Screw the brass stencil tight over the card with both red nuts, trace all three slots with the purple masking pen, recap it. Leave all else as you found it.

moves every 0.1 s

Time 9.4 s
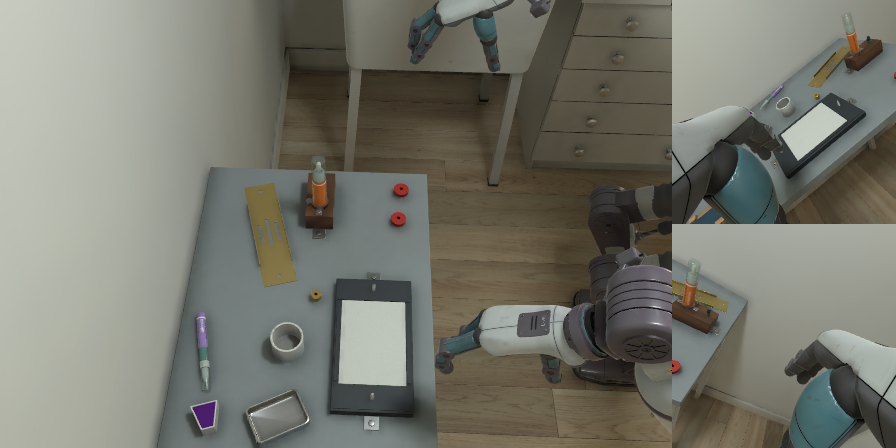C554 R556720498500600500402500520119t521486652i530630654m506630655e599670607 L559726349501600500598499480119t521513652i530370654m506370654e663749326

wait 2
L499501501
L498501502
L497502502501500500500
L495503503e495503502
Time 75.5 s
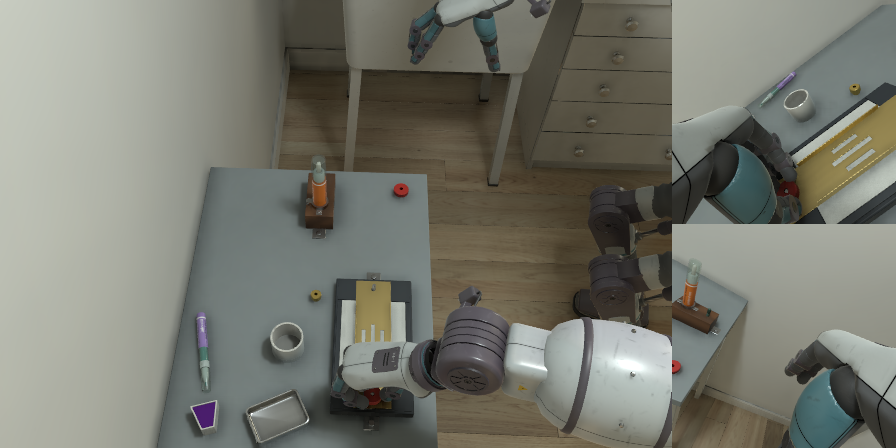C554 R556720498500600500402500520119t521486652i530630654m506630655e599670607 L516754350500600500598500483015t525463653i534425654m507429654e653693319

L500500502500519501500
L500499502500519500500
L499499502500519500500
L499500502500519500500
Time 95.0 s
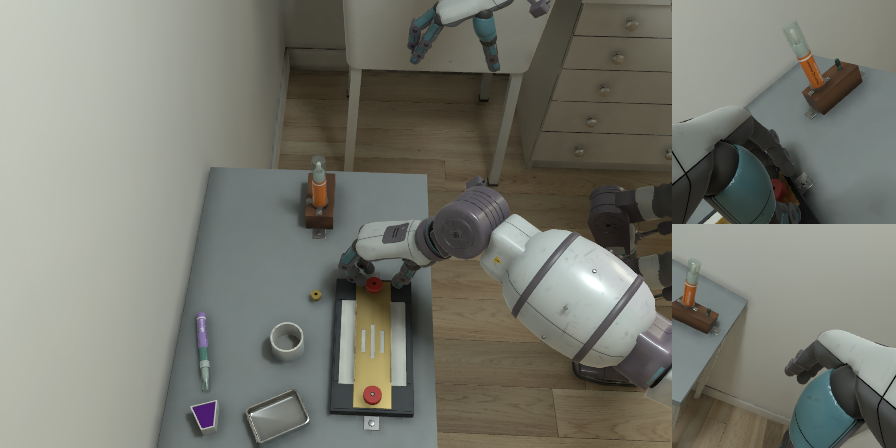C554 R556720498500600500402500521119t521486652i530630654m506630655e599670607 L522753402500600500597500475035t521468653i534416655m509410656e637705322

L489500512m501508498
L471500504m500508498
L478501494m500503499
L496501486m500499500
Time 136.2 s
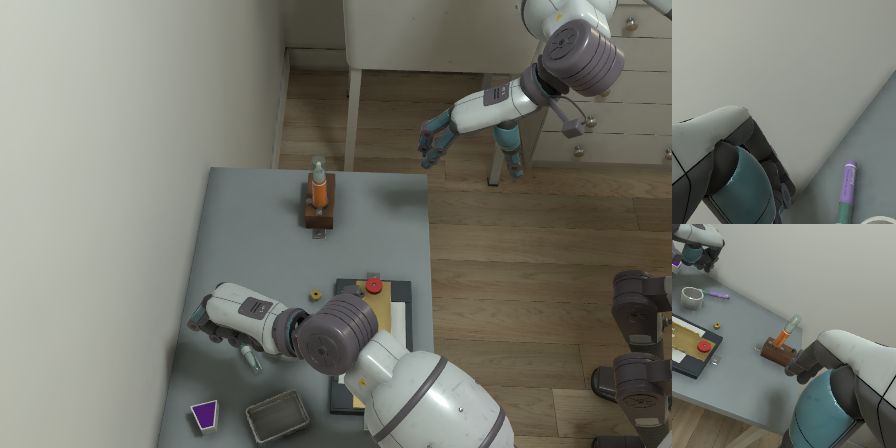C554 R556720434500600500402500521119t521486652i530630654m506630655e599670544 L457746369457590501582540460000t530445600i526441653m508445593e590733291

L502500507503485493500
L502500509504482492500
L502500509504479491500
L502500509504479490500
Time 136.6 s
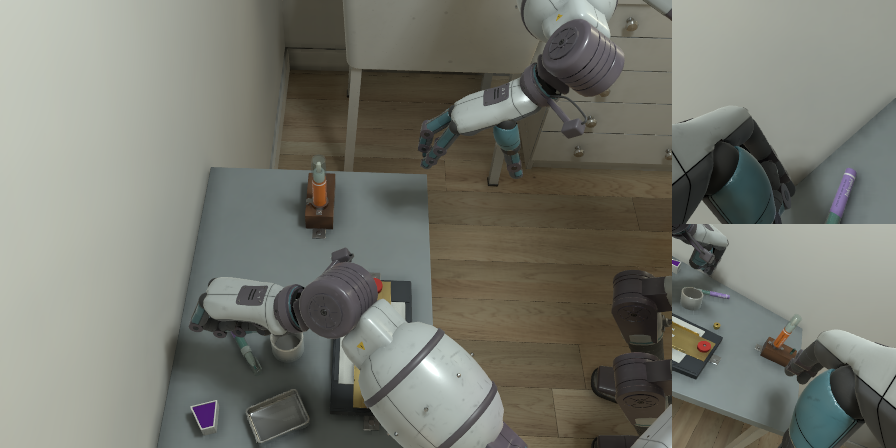C554 R556720435500600501402500521119t521486652i530630654m506630655e599670544 L459746372467594497593532483000t530445600i526441653m508445593e585735297

L503500508504479490500
L503500508504479490500e480496524
L502500508504479490500
L502500508504479490500
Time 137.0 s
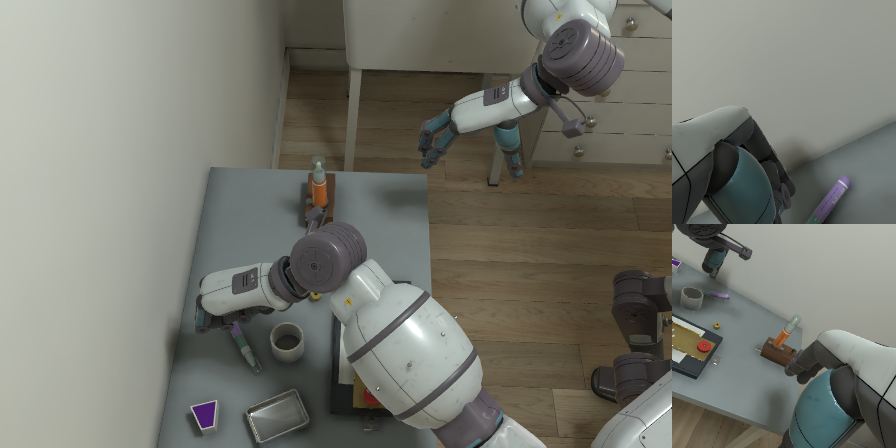C554 R556720434500600501402500521119t521486652i530630654m506630655e599670544 L460746375482598496597518514000t530445600i526441653m508445593e577734307

L502501508504479490500
L502500507503480491500
L502500507503482492500
L502500505502487494500
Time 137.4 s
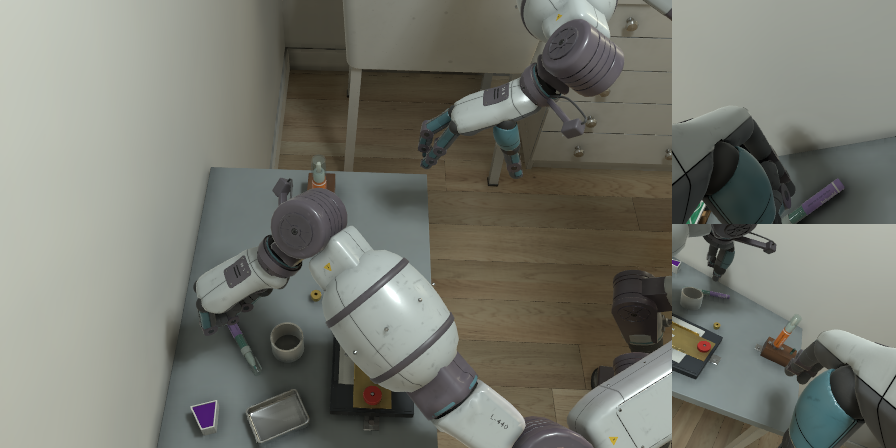C554 R556720435500600501402500521119t521486652i530630654m506630655e599670544 L462747378496600499590504542000t530445600i526441653m508445593e570733318

L501500503501492496500
L501501501500496498500
hold
L500500500
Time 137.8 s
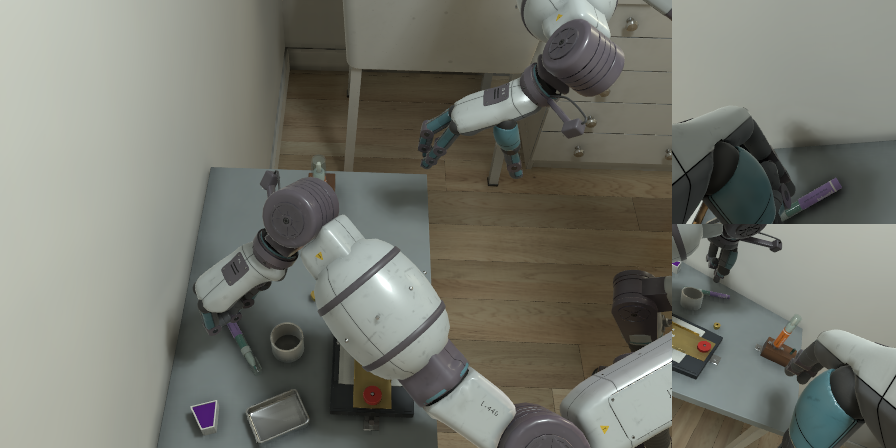C554 R556720434500600500402500520119t521486652i530630654m506630655e600670544 L463747379500600500587500549000t530445600i526441653m508445593e568733321

hold
Li500499500
Lt500500509i499490503
Lt497509535i496466506
Lt494538551i496447503
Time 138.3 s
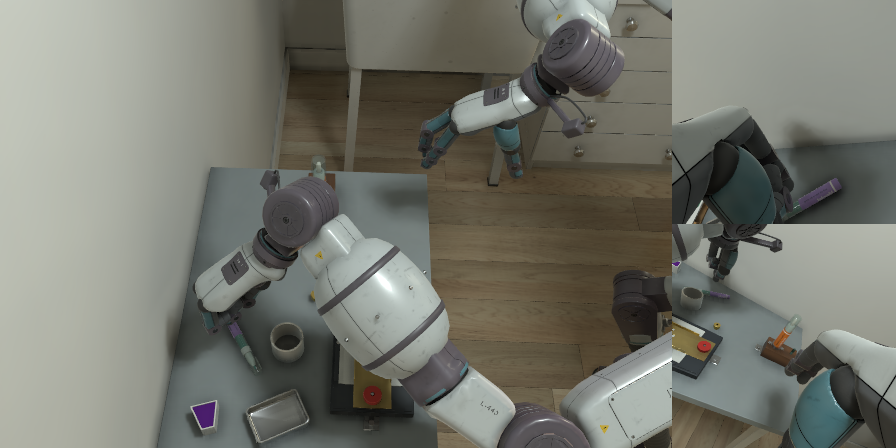C554 R556720435500600500402500521119t521486652i530630654m506630655e600670544 L463747379500600500587500549000t529446614i524427657m508445593e568733321

Lt493560541i497446497
Lt495557517i499463494
Lt498532499
Lt499513497
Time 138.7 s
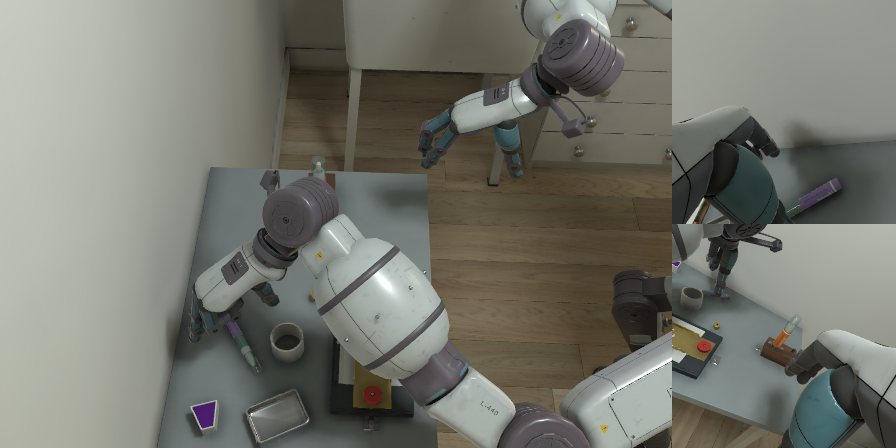C554 R556720435500600500402500521119t521486652i530630654m506630655e600670544 L463747379500600500587500549080t522510653i521373654m508445593e568733321

hold
Lt500497501i500502501
Lt500492501i500506501
Lt500489501i500508501
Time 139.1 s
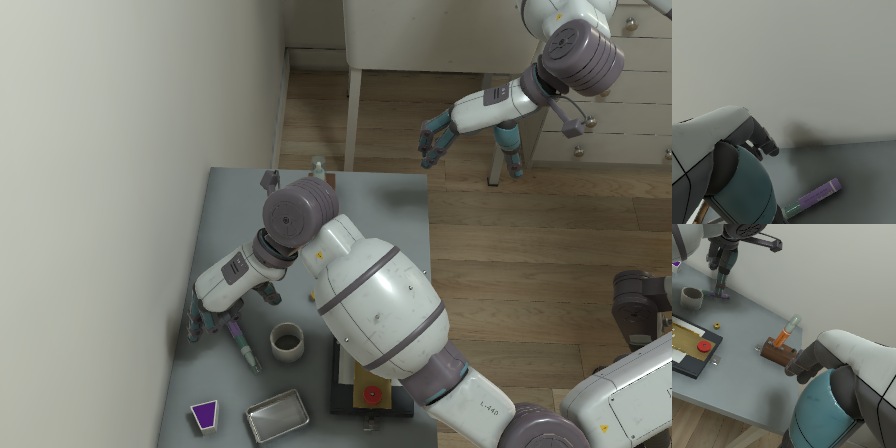C554 R556720435500600500402500521119t521486652i530630654m506630655e600670544 L463747379500600500587500549078t522508653i521375654m508445593e568733321

Lt500490500i500509501
Lt500490500i500509501
Lt500490500i500510500
Lt500490500i500511500
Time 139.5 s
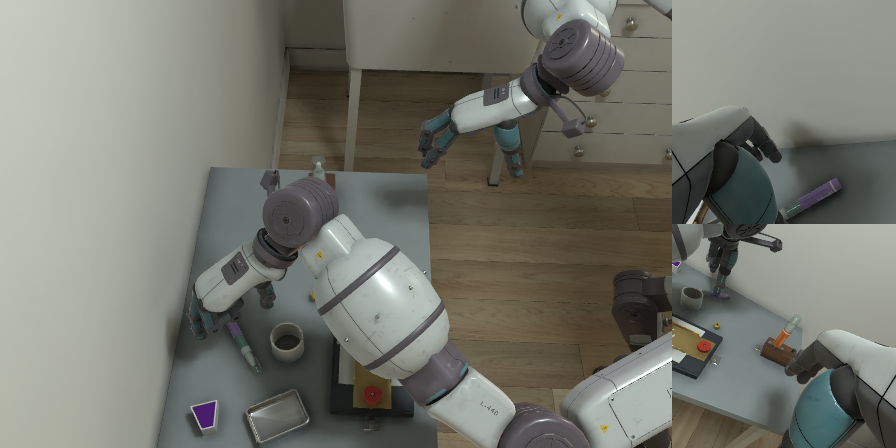C554 R556720435500600500402500521119t521486652i530630654m506630655e600670544 L463747379500600500587500549059t521495653i521387655m508445593e568733321

Lt500490495i500510498
Lt501490489i500509493
Lt502491485i502509487
Lt502494488i503509484
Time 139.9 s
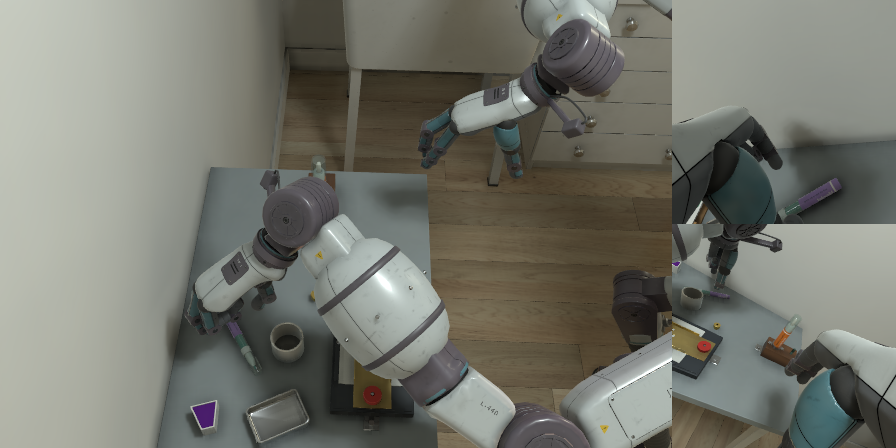C554 R556720435500600500402500521119t521486652i530630654m506630655e600670544 L463747379500600500587500549037t523481643i522402647m508445593e568733321

Lt501493490i502509488
Lt501492495i502509494
Lt500490497i501509498
Lt500499499i500500499
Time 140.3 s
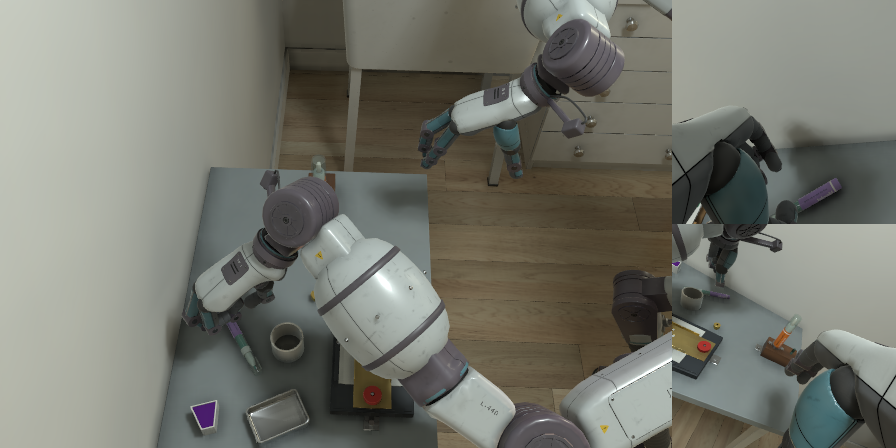C554 R556720435500600500402500521119t521486652i530630654m506630655e600670544 L463747379500600500587500549022t524471634i525414635m508445593e568733321

Lt501494497i501505497m500500497
Lt500505500i500503500m500501500
Lt500501500m500500501
Lt500499501
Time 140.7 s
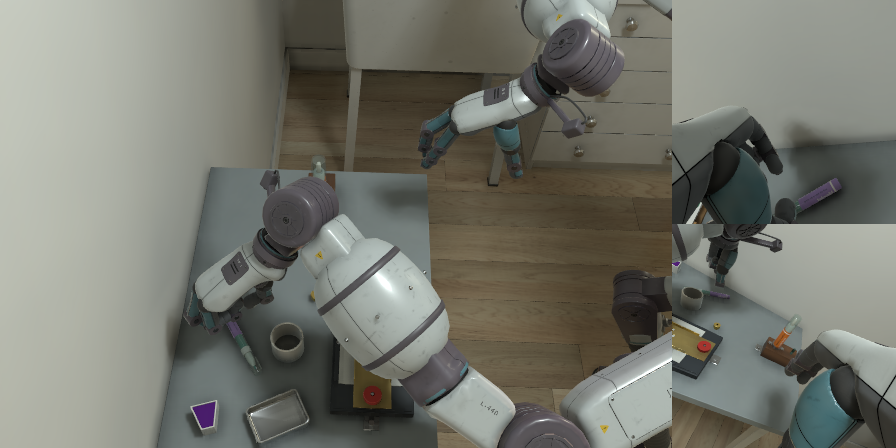C554 R556720435500600500402500521119t521486652i530630654m506630655e600670544 L463747379500600500587500549020t524472633i526417635m508446593e568733321

Lt500496500
Lt500496500
Lt500493498i501507498m500500498
Lt500499500i500500501m500500499
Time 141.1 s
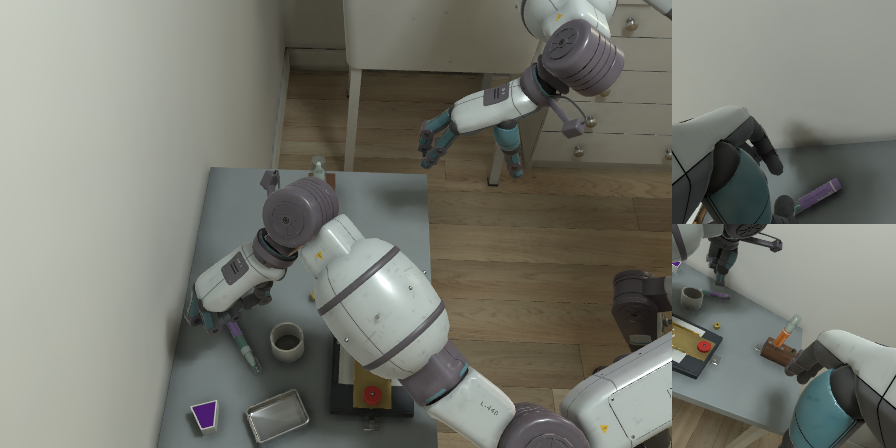C554 R556720435500600500402500521119t521486652i530630654m506630655e600670544 L463747379500600500587500549014t524466633i526419635m508446593e568733321

L500501500t500500501i500498501
L500502500m500500501
L500502500
L500502499
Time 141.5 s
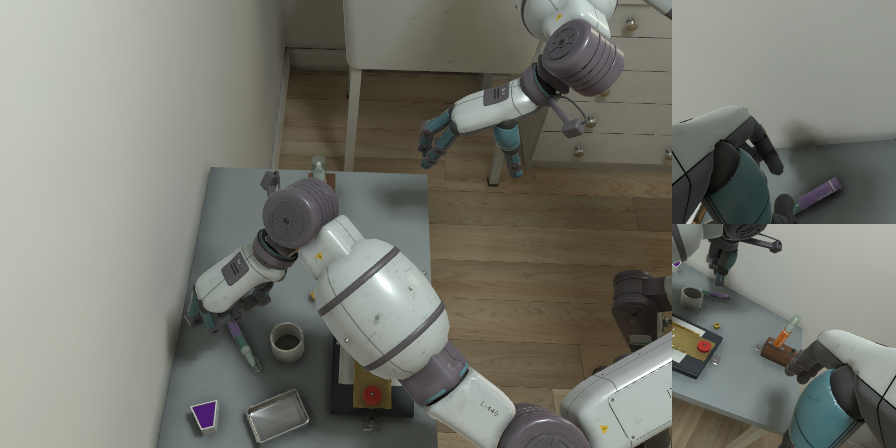C554 R556720435500600500402500521119t521486652i530630654m506630655e600670544 L463747379500600500587500549014t524466634i526417636m508446593e568733321

L500503500
L500504500
L500504500
L500504500
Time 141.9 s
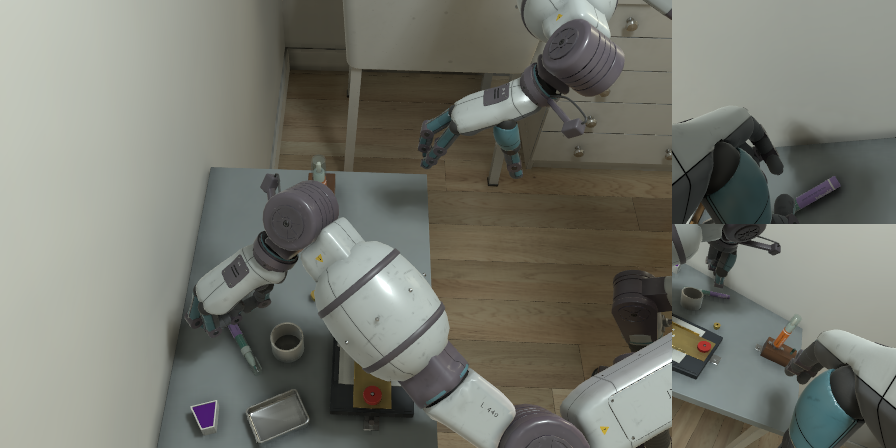C554 R556720435500600500402500521119t521486652i530630654m506630655e600670544 L463749379500600500587500549014t524466634i526417636m508446593e568734321

L500504500
L500504500
L500503500
L500503500e500498498
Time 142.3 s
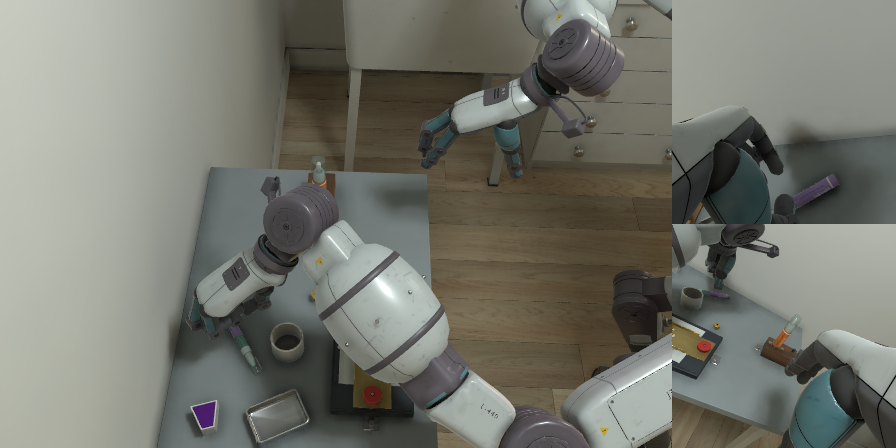C554 R556720435500600500402500521119t521486652i530630654m506630655e600670544 L463750379500600500587500549014t524466634i526417636m508446593e569735321

L500504500
L500504500
L500504500
L499504500
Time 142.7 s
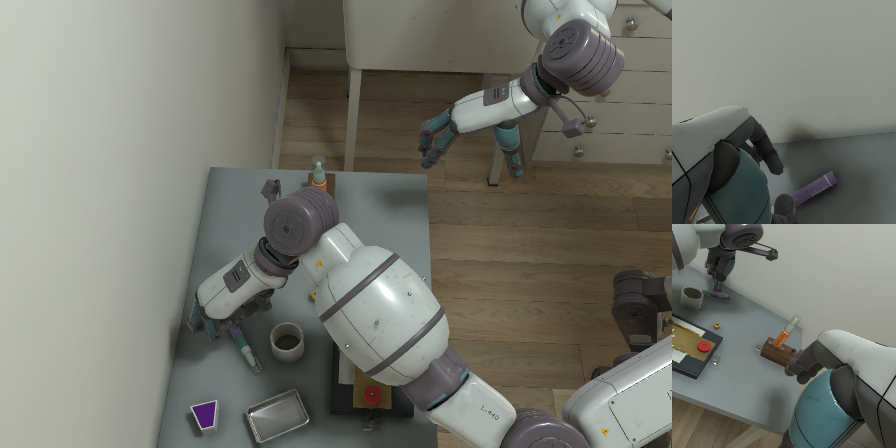C554 R556720435500600500402500521119t521486652i530630654m506630655e600670544 L463752379500600500587500549014t524466634i526417636m508446593e569735320

L500504500
L500504500
L500503499
L500503500
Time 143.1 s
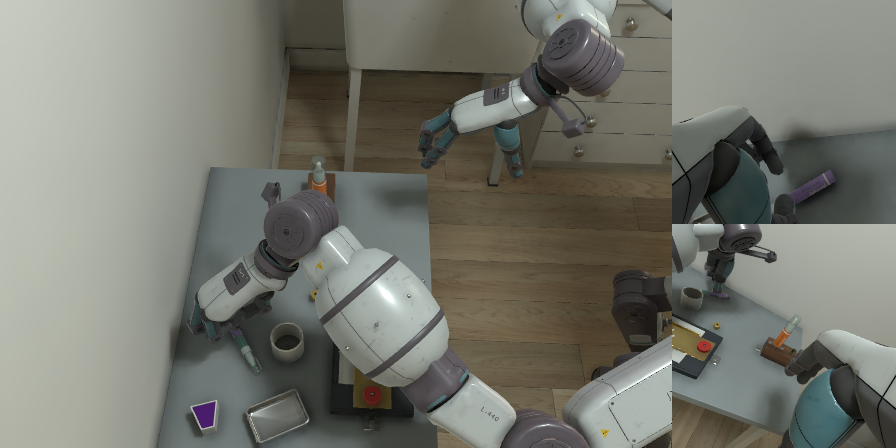C554 R556720435500600500402500521119t521486652i530630654m506630655e600670544 L463754379500600500587500549014t524466634i526417636m508446593e569736320

L500503500
L500503500
hold
L500502500
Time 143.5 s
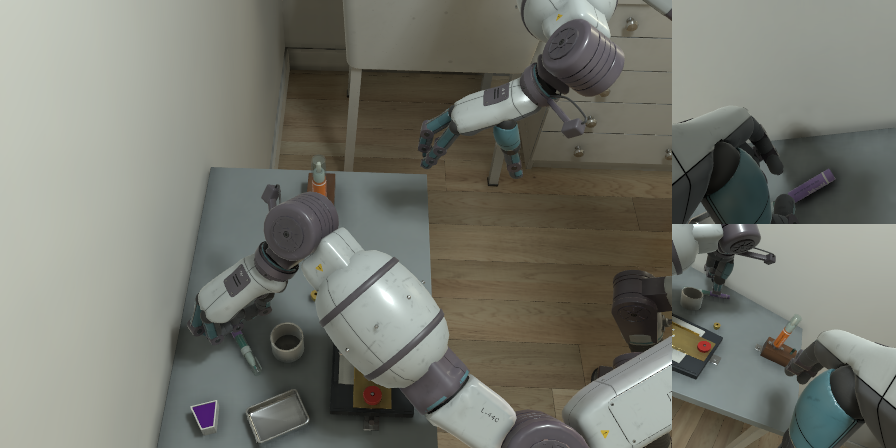C554 R556720435500600500402500521119t521486652i530630654m506630655e600670544 L462755379500600500587500549014t524466634i526417636m508446593e569736320

hold
hold
hold
L500504500
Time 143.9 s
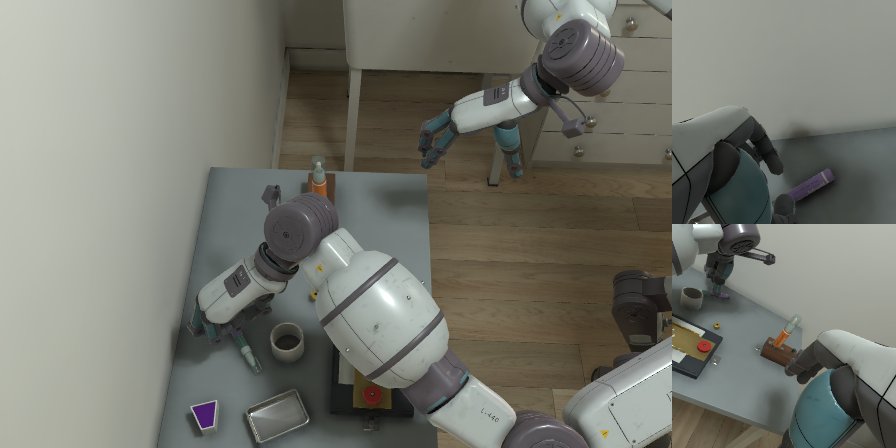C554 R556720435500600500402500521119t521486652i530630654m506630655e600670544 L462755379500600500587500549014t524466634i526417636m508446593e570736320

L500508500
L500512501
L500514501501499499500
L500514501
